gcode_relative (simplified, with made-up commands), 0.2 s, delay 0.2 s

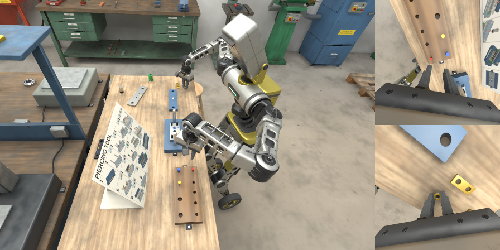R 197 -477 24, -1 0 -100, 57 -82 -1, 17. L 419 219 176, 0 1 -100, 70 -71 0, 29. Base. Camera 631 694 921, -26 -64 -73, -95 32 5

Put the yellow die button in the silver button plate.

T1 G91 G1 X0.0 Y-0.1 Z37.9 A0.0 B0.0 C0.0 S0.5
